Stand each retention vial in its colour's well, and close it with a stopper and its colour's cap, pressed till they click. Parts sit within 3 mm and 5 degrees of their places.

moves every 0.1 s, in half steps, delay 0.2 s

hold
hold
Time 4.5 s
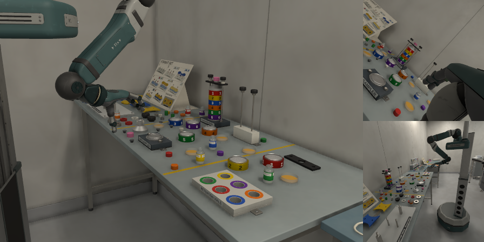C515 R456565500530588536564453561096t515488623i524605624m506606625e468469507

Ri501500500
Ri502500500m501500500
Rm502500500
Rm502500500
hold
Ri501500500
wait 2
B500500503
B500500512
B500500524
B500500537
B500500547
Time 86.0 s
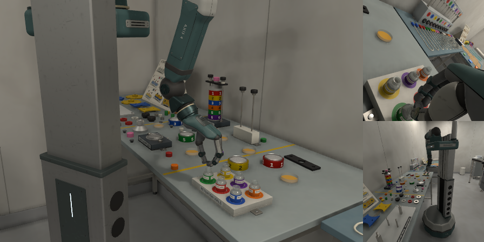C515 R520587465503600498580496440011t515534624i524559625m507561625e512450466

R500502500
R500510500
R502518500t501507498i500496499m500497499
R502514500t500502500i500499500m500499500
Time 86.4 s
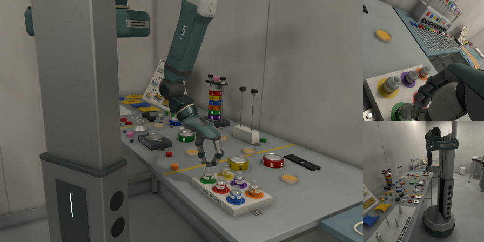C515 R519588465504600497580496440011t515534624i524559625m507561625e511452466

R500506502t500499500i500501500m500501500
Rt500497500i499503500m500503500
Rt500496500i499504500m500504500
Ri500503500
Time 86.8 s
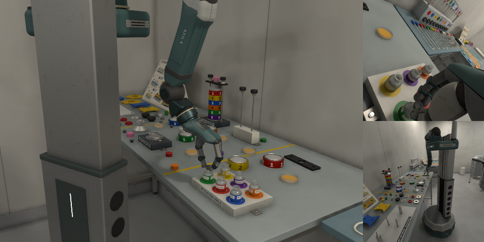C515 R520590465504600497580496440014t515532624i524561626m507562625e512454466

Ri500503500m500501500
hold
Rt500499500m500501500
hold
hold
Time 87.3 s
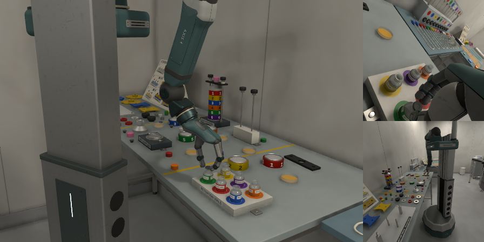C515 R520590465504600497580496440022t515529624i523565626m507565625e512454466

R504484496
R509474493
R517482485
R522502480
R517518485
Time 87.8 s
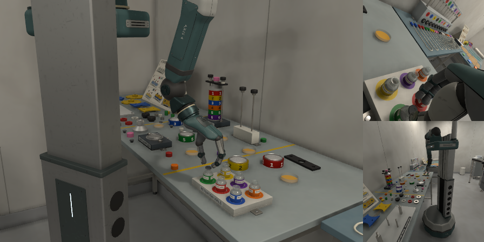C515 R521587464504600497580495440022t515528624i523565626m507566625e512451466

R506526495
R500526500
R500534500
R502534498t501498501
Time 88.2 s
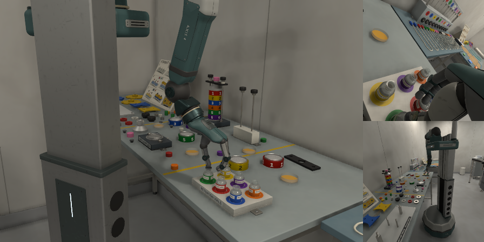C515 R523589461503600498579496439022t515529624i523565626m507566625e511451466

Rt501496502
hold
Rt501495503
R502526498t502494503
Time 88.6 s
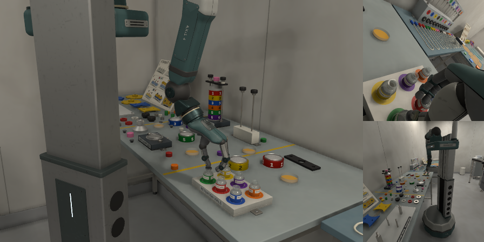C515 R523589462502600499579497439020t514531623i523565626m507566625e512451466

R502504502
R501480514496496498500t502490503i500503500m500503500
R499468554496486498500t502489502
R494466594498476498500t500496500
R494480614500470498500t499502499
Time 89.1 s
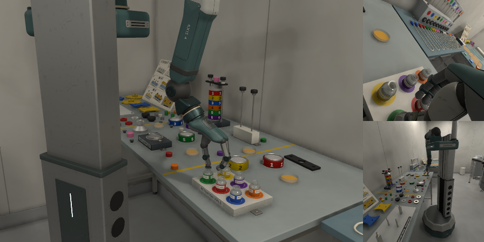C515 R524586464503600498581497441028t516524626i523567626m507568625e513448469

R498494618500468498500
R498502618500466500500
R496502620500462500500
R496500620500462500500
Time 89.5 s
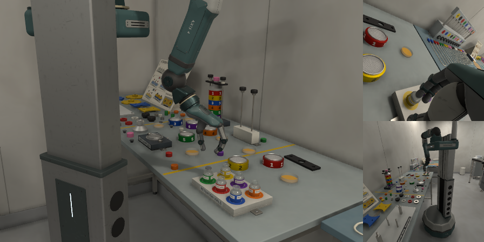C515 R523583486504600498591496460030t515524625i523568626m507569625e522449485

R491500622502460500500
R488500617502460500500
R484500613502460500500
R476500610502460500500
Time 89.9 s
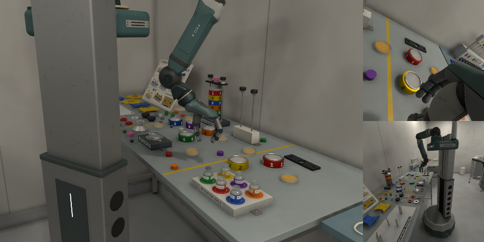C515 R521583507504600499598496483030t515524625i523568626m507569625e527451502

R471500608502460500500
R465502603502460500500
R459502599502460500500
R451500596502460500500
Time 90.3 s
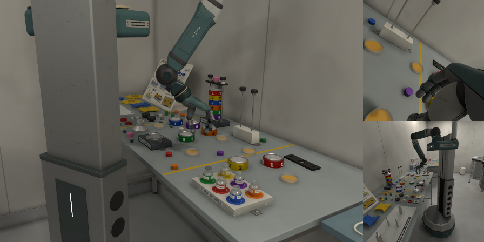C515 R517583529504600500599496511030t515524625i523568626m507569625e528453527

R446500592502460500500
R440500585500460500500
R435500579500460500500
R429500574502460500500
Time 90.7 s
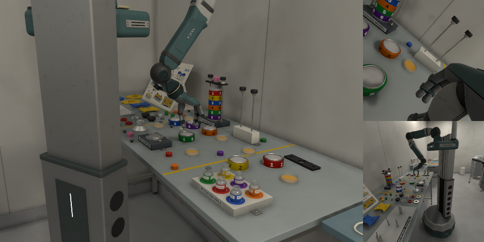C515 R506583550504600502591496542030t515524625i523568626m507569625e520456556

R426500568502460500500
R422500561500460500500
R419500555500460500500
R417500549502460500500
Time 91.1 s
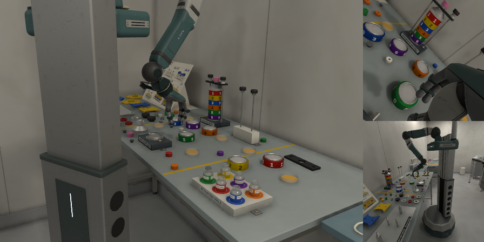C515 R492583565503600502575496566030t515524625i523568626m507569625e506458576

R416500545502460500500
R414500543500460502500
R416500541500460502500
R416500541500460500500
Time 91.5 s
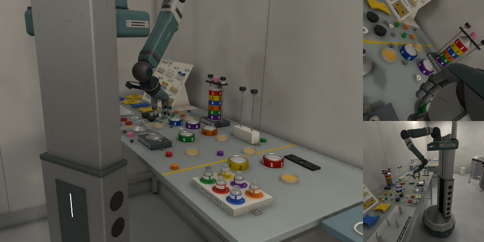C515 R478583573503600503556495582030t515524625i523568626m507569625e492459588

R414500541502460500500
R412502543502460500500
R410506542500460502500
R410518542500462502500
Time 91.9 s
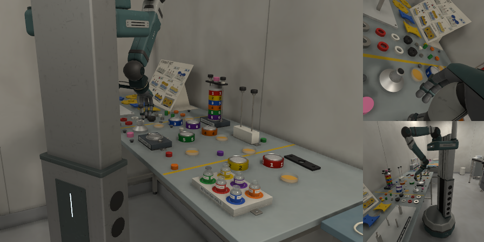C515 R461583581502600504531496595030t515524625i523568626m507569625e470459598

R412534541500464502500
R435548528500474500500
R463552515500486500500
R486536505
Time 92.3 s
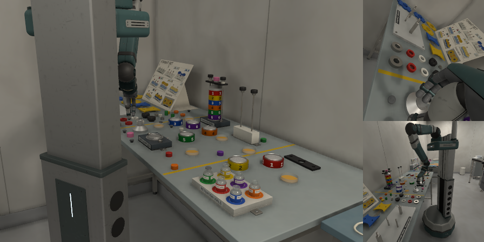C515 R441588591500600504501496600030t515524625i523568626m507569625e444460603

hold
hold
hold
R495524510500498500500t500505499i500498500m500499500
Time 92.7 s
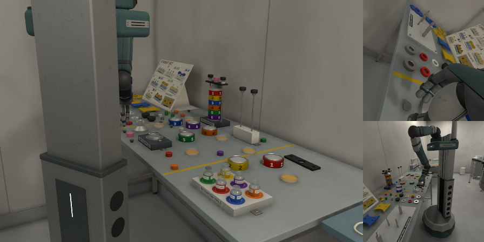C515 R438594592500600504498496600030t515524625i523568626m507569625e442464602

R494546520t501509498i500496499m500497499
R495552516t500503499i500498499m500499500
R497540508t500505499i500497499m500498499
R500522500t500498500i500501500m500501500
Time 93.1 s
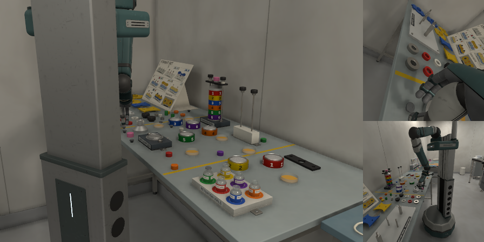C515 R437600594500600504497496600022t516530624i523566625m507567625e441470602

Rt500503500i500499500m500499500
R500500500t500506499i500497500m500497500
Rt500501501i500498501m500497501
Rt500501501i500497501m500496501
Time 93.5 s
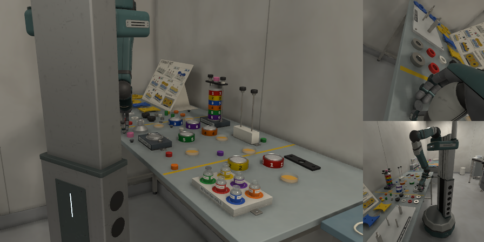C515 R437604595500600504497496600020t515531623i523565625m507567625e441472601

Rt500496501i500502500m500496500
Rm500495500
Rm500495500
Rm500495500
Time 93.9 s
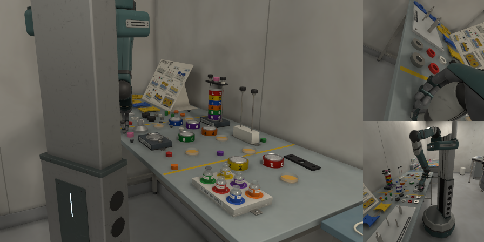C515 R437604595500600504497496600016t515531624i523563625m507562625e441472601

Rt500501500m500499500
Rt500506499i500498500m500499499
hold
Rm499498499
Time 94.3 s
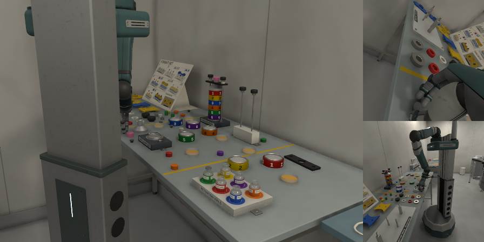C515 R437604595500600504497496600018t515529624i523565625m507559626e441472601

Ri500499500m499497499
Rm500496498
hold
R500496500t499504499i500499500
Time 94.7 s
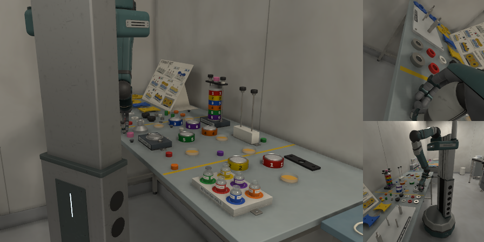C515 R437604595500600504497496600014t516532624i523563625m506560626e441472601

R500470500
R504442498t499505499
R519418494500506500500t500505499i500499500m499496499
R539410485500514500500t500506498
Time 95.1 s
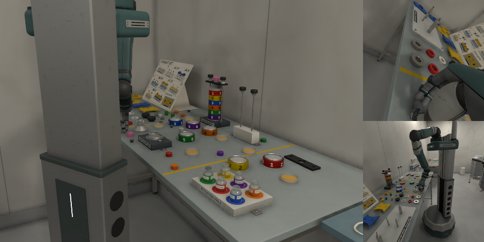C515 R437602595500600504497496600014t516532624i523562625m507559625e441470601

R564428475500526500500t500507498i500498499m499495498
R585456467500534500500t500507498m500494498
R593480466500538500500t500508498i500497499m500493497
R595494466500540500500
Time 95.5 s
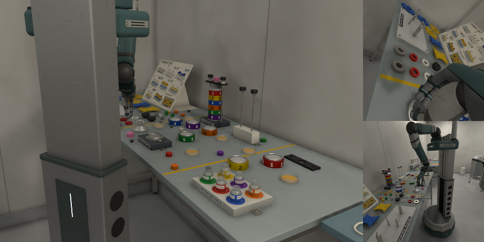C515 R444585592500600504506496600012t516533624i523562625m506559626e449456603

R593500466500540500500m500493497
R593500464500540498500
R593500464500538498500
R594500462500538498500
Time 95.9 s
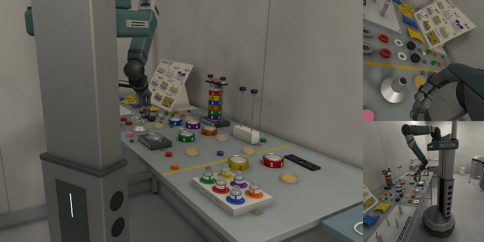C515 R465583584501600504537496593011t516533624i524561625m506559625e477456596

R592500460500540500500
R592500456500540500500t499506498i499500500m499495498
R591500450498540500500t499507498i499499500m499494498
R589500444498538500500t499509497m500493497
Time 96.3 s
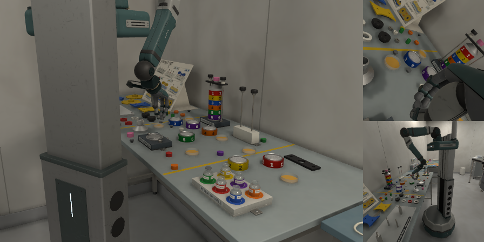C515 R481583578502600504558495581012t516533624i524561625m507559625e493456587

R588500437500538498500i500498499m500493497
R584500433500538498500
R581500427500540500500
R577500420500540500500
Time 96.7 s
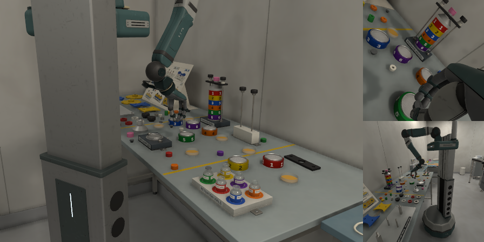C515 R501583566503600503580495559011t516533624i523561625m507559626e514453566

R572500412498538500500
R564500405498538500500
R557498399500538498500
R549498394500540498500
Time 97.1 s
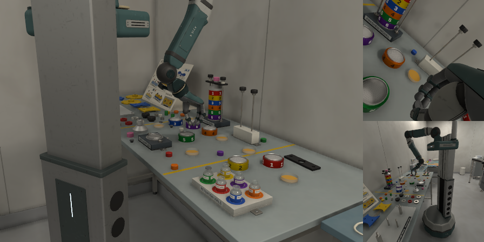C515 R515583552503600502592496538011t516533624i523561624m506559626e522451551

R540500389500540500500
R532500386498538500500
R522500383498538500500
R516500383498538500500
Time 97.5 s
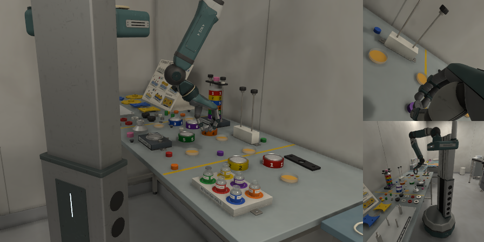C515 R525583531504600501599496511011t516533624i523561624m506559626e528450528

R514500381500538500500
R514500381500536500500
R512500381498534500500
R512500383498534500500
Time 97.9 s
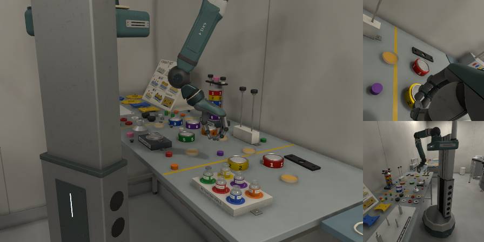C515 R529583508504600500599496484011t516533624i523561624m506559626e528449504

R512504385500532500500
R511510393500528500500
R507518420498518500500
R503522448498512500500
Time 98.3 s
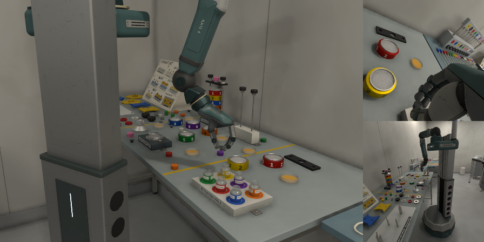C515 R533584482504600499591496458011t516533624i523561624m506559626e520446481

R500516476
hold
hold
hold
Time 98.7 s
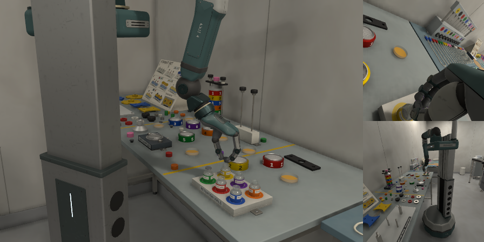C515 R534587473504600498587496452011t516533624i523561624m506559626e518449477

R500510498
R500518496t499506498i500499500m500494497
R498516496t500502499m500498499
Rt500499500i500501500m500501500
R500500500t500497500i500504500m500503500
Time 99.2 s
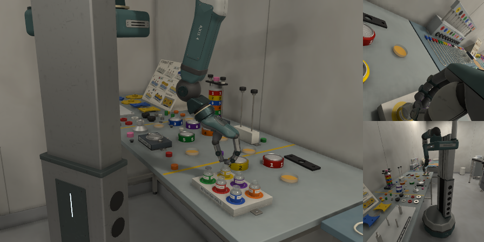C515 R534589472504600498587496452012t516533624i524561624m506559625e518451476

Rm500503500
Rt500498500i500502500
Ri500499500m500505500
Ri500500501m500504500
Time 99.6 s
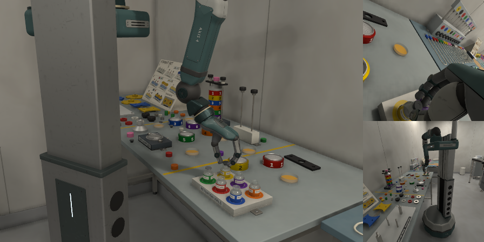C515 R533590472504600498587496452018t515530624i524564624m507561626e518452476

Rt500499501i500501501
hold
Rt500499500i500501500
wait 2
R504484498
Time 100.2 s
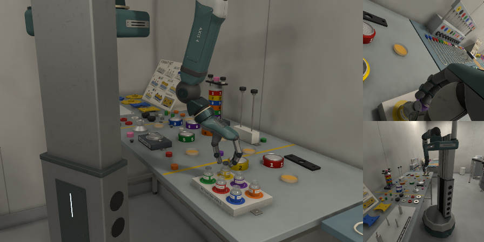C515 R533590472504600498587496452022t515528624i524565625m507566626e518452476

R508474495
R519482490
R525504488
R521518490
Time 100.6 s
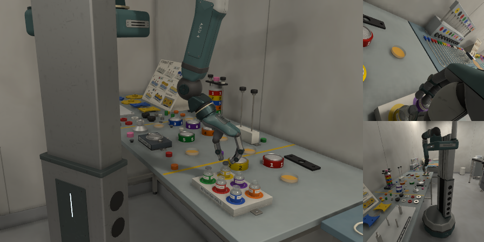C515 R535587471504600498587496452023t515528624i524565625m507566626e518448476

R508524497
R500526500
R498532500t499499501
R500532498
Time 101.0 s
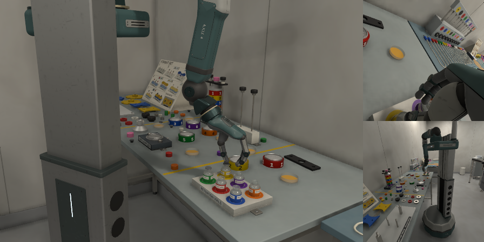C515 R538589470504600498587496452021t516529623i524565625m507566626e518449476

Rt499496502
hold
Rt500495503
R498528498
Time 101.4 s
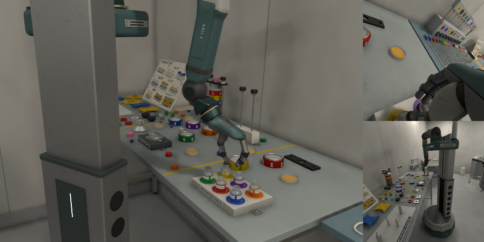C515 R538589470503600499587497452021t515530623i524565625m507566626e518450477

R498504502t500495503
R497480514498496498500t500490502i500503500m500503500
R493468552496486498500t501489502
R486468589496476498500t501496500i500503500
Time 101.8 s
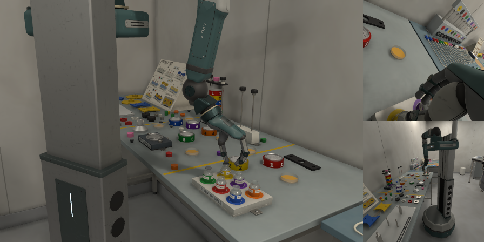C515 R538587471503600499588497452025t515526625i524566625m507567626e518448477

R482482613498470500500t500501499
R486494617498468502500t500503499
R486500617500466502500t500502499
R482500619500464500500
